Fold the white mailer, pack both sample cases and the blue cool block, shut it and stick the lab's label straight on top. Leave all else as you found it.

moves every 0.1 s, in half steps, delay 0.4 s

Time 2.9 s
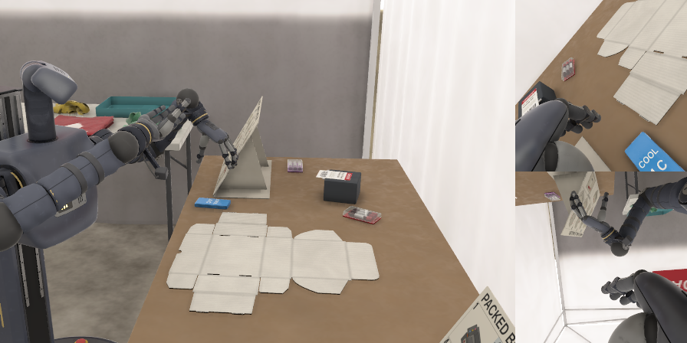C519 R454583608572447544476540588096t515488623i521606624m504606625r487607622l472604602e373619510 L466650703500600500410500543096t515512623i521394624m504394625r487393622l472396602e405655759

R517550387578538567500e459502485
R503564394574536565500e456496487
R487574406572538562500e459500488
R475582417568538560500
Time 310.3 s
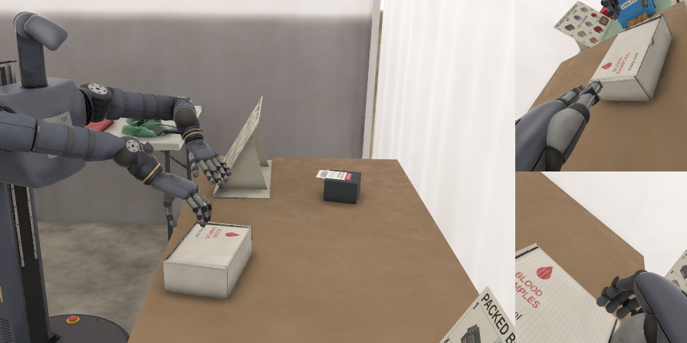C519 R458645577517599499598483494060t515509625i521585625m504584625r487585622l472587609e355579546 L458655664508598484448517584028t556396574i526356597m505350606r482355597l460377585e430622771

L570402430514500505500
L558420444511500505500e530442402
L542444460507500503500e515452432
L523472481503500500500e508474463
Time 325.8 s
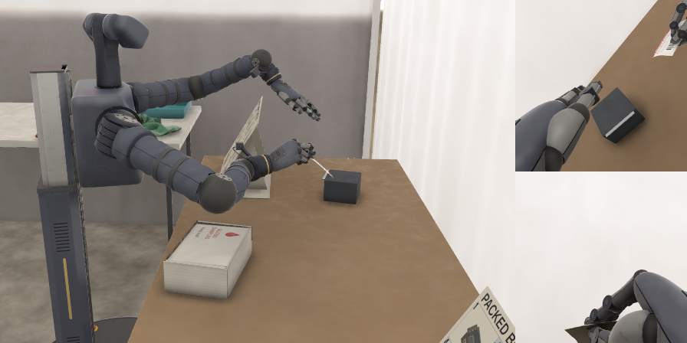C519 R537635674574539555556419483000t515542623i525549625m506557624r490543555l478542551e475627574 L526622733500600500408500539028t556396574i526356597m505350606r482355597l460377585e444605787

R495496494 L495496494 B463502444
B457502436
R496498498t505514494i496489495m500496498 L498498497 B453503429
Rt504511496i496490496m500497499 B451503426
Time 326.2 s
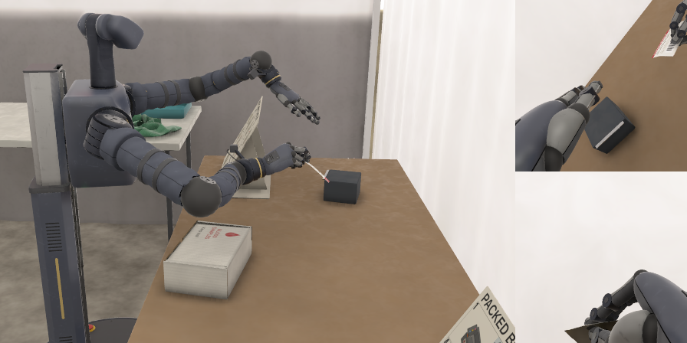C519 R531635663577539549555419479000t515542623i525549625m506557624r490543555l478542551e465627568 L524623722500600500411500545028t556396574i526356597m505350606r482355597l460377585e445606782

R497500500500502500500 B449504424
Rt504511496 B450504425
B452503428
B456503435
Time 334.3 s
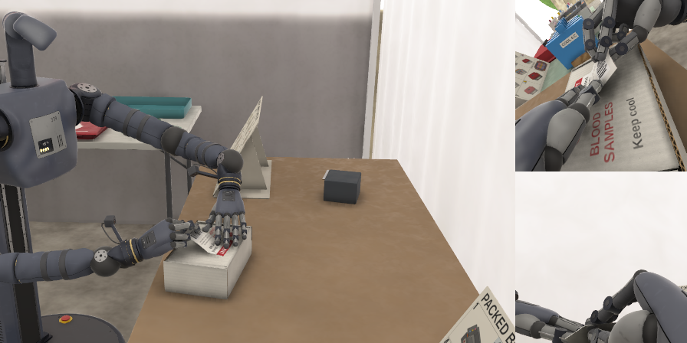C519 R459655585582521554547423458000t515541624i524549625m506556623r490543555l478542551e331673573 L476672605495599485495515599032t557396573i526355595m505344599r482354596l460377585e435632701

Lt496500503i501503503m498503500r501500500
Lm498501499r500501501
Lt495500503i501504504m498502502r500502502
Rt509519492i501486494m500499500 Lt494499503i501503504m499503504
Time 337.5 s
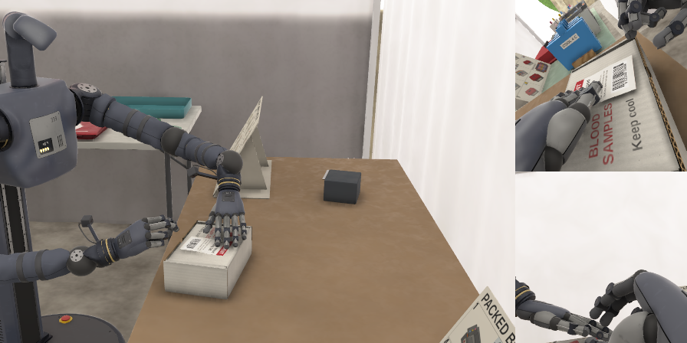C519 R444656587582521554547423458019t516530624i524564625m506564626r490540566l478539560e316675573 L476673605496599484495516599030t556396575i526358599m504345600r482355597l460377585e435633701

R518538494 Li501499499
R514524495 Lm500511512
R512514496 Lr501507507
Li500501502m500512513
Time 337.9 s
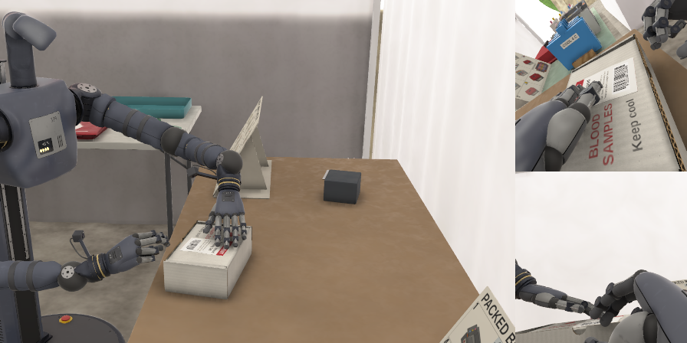C519 R439667585582520554547423458019t516530624i524564625m506564626r490540566l478539560e311677577 L476673605496599484495516599030t556396575i526358596m504345600r482355597l460377585e435633701

Li500500501
hold
Lm499513513r501507508
hold
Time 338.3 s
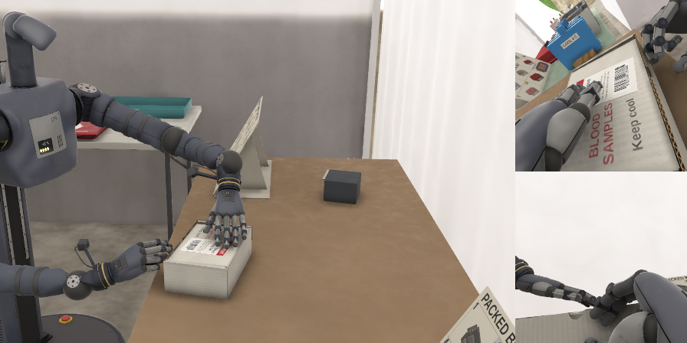C519 R442671585582520554547422458019t516530624i524564625m506564626r490540566l478539560e314678579 L476673605496599484495516599030t556396575i527357596m505345600r482355597l460377585e435633702

hold
R503504498 Lm499512512r501506506
R505504496
Lm499513512
Lr502507507
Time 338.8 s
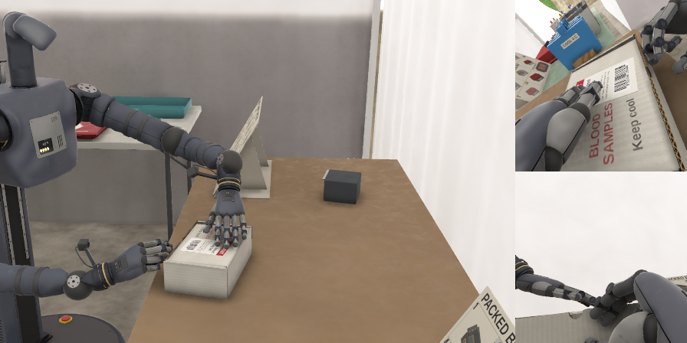C519 R442671585582520554547422458019t516530624i524564625m506564626r490540566l478539560e315678579 L476673605496599484495516599030t556396575i527357597m504346601r482355598l460377585e435633702

hold
Rm500501499 Lm500514513
L491524509
L478522511r502507506
L466518515m500514514
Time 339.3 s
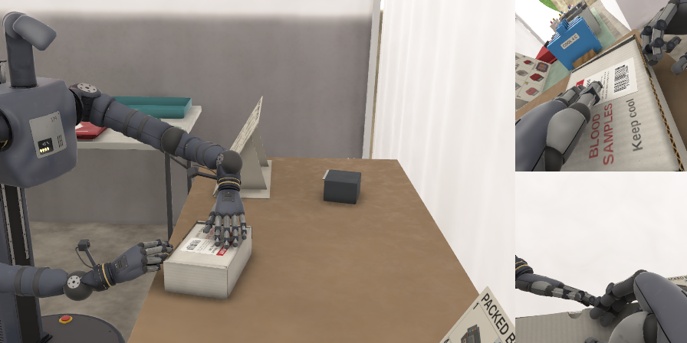C519 R442671584582520554547422458019t516530624i524564625m506563626r490540566l478539560e315678579 L476673605496599484495516599030t556396575i527357597m504346601r482355598l460377585e435633702

Rm500502501 L454514518m503515514
L447514519m504514514
L446514517
Rm500502501 L446516514m505512512r502503504
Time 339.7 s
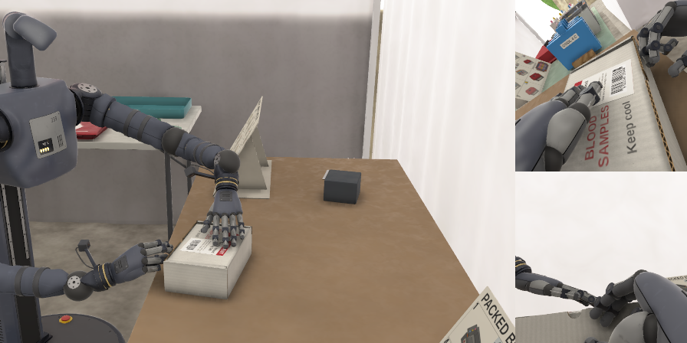C519 R442671584582520554547422458019t515529624i524564625m506563624r490540566l478539560e315678579 L473672605496599484494516599030t556396575i527357597m501346601r481356598l460377585e436633703

Rm500503502 L447516516
L453516514m506511510
L462516512m507511510r501502502
L476516508m507510509
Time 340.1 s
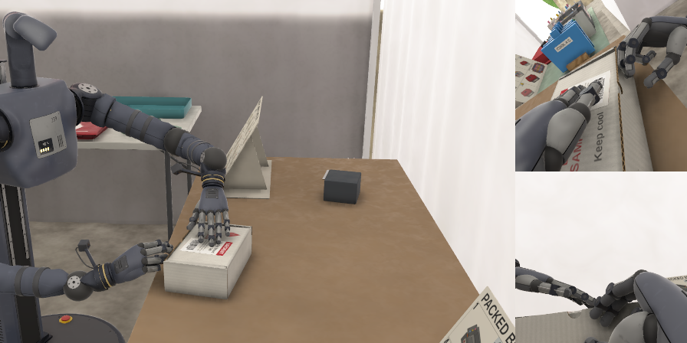C519 R442671584582520554547422458019t515529624i524564625m507563624r490540566l478539560e315678579 L464672608496599485493515599029t556396575i527357597m500349604r483359601l460377585e436635711

Lm508509508r501501501
Rm499503501
Lm508508508
Rt500499500i500502500m499505500 Lm507508508r500500501
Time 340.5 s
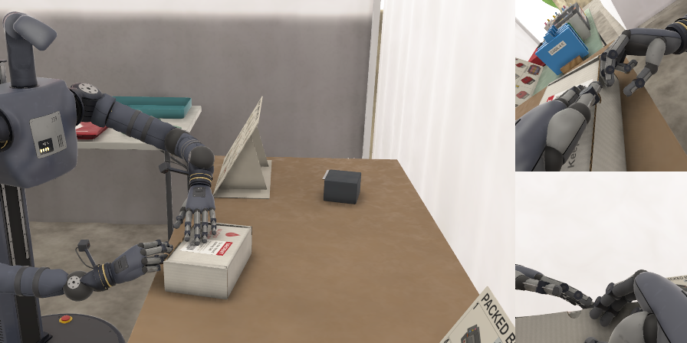C519 R442671584582520554547422458019t515529624i524564625m507563626r490540566l478539560e315678579 L455672610495599485493514599029t556396575i527357597m502349605r483358601l460377585e436637716

R496498501t500490500i500510500m499514500 L496504501m506508507r500500501e505486494
R487492502t500482500i500518500m499522499 L497486502m506508507r500500499
R477476499t500481500i500519500m499527499 L506466508506504501500m504507507r500503502
R469458495m500525498 L520450520501502502500m502504504r500498497
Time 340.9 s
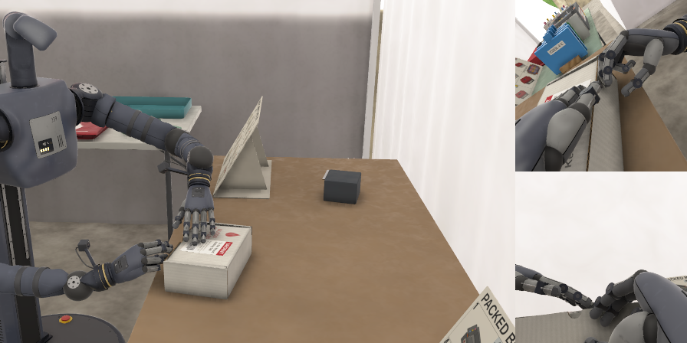C519 R442671584582520554547422458019t515529624i524564625m506563626r490540566l478539560e315678579 L455672610495599485493514599029t556396575i527357597m504349604r483358600l460377585e436637717

R467442489m501511499 L544446547494502499500m497496497r499497497
R467432485m501497501 L568452577487500499500m495493493
R469426481m501491502 L583460595486500501500m495493493
R470426479m500492501 L587462597484500502500m497496495
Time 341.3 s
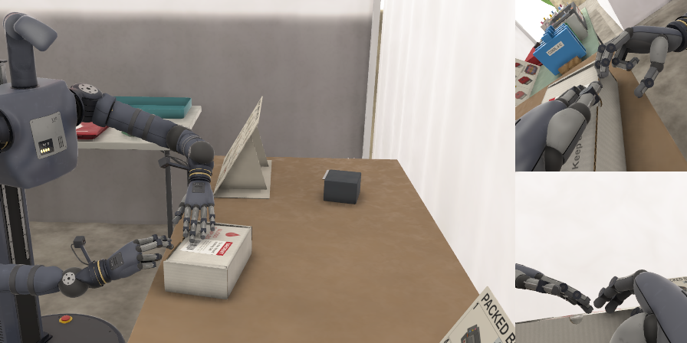C519 R438668584582520554547423458058t515512625i524582625m505588625r490540566l478539560e311678578 L456667612494599487494512599026t556396575i527357597m510355610r483359601l460377585e437635717

R473436480 L574468582486500501500
R478450484m500498500 L554476562490500500500m499499499e497490534
R487468489 L532486534494500499500
L514494512
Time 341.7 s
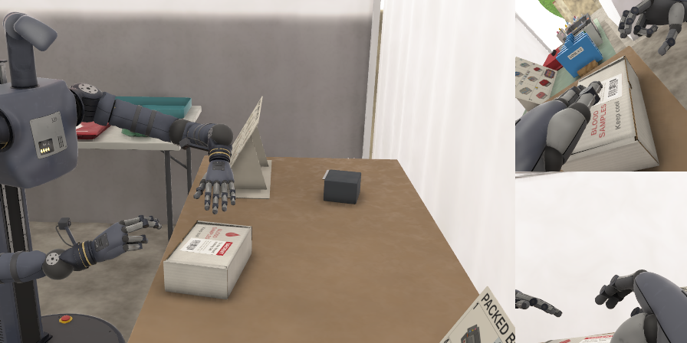C519 R432653580582521554547423458064t515508624i524585625m506588625r490540566l478539560e304672570 L470657628494598479495521598029t556396575i527357597m505348604r482355598l460377585e438632728

hold
L500500500
hold
hold
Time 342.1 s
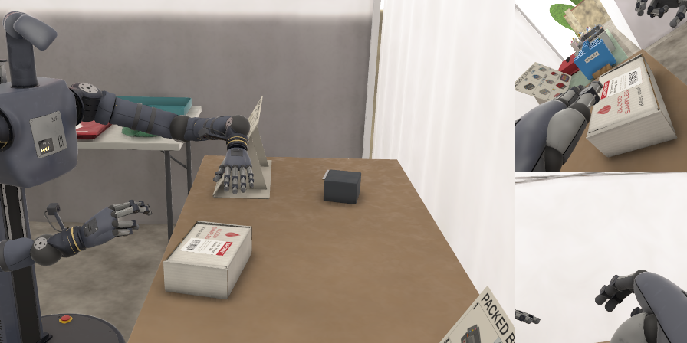C519 R428644577581521554548423458062t515508625i524585625m506586625r490540566l478539560e300666563 L480652639495596471495528596030t556396575i527357597m504347602r482355598l460377585e437631736

R498498501
L498502501
R498498501
hold
hold
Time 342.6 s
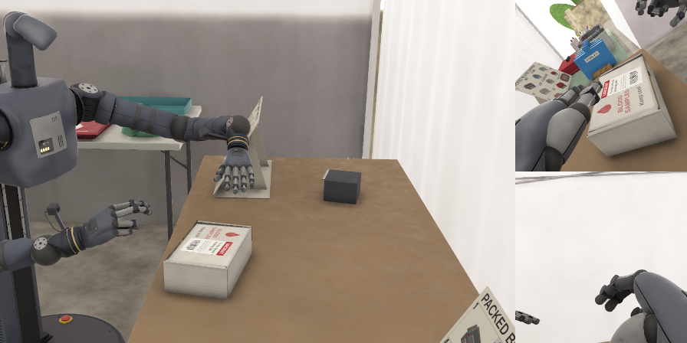C519 R428644577582520554547423458062t515508625i524585625m506586625r490540566l478539560e300666563 L480652639495596472495528596030t556396575i527357597m504347602r482355598l460377585e437631736

L500500500
hold
hold
hold
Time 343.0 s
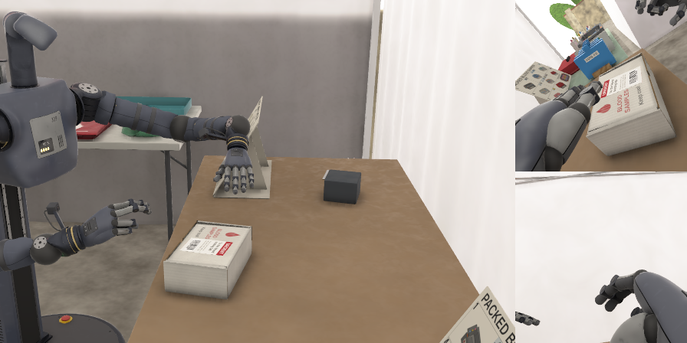C519 R428643578582520554547423458062t515508625i524585625m506586625r490540566l478539560e300666563 L480653639495596472495528596030t556396575i527357597m504347602r482355598l460377585e437631736

hold
hold
hold
hold
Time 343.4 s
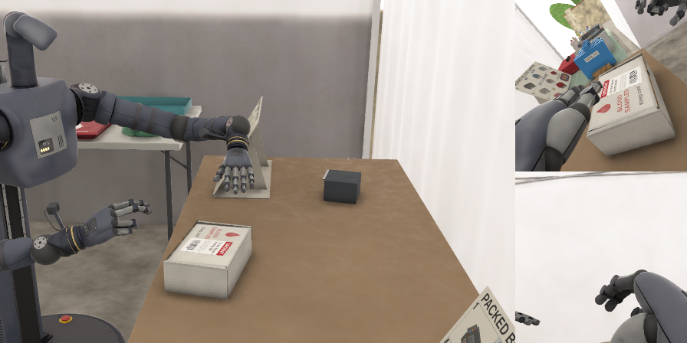C519 R428644578582520554547423458062t515508625i524585625m506586625r490540566l478539560e300666563 L480653639495596472495528596030t556396575i527357597m504347602r482355598l460377585e437631736

hold
hold
hold
hold
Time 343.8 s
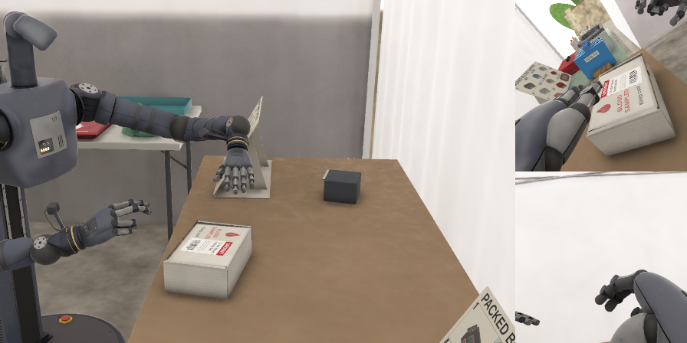C519 R428644578582520554547423458062t515508625i524585625m506586625r490540566l478539560e300666563 L480653639495596472495528596030t556396575i527357597m504347602r482355598l460377585e437631736

done
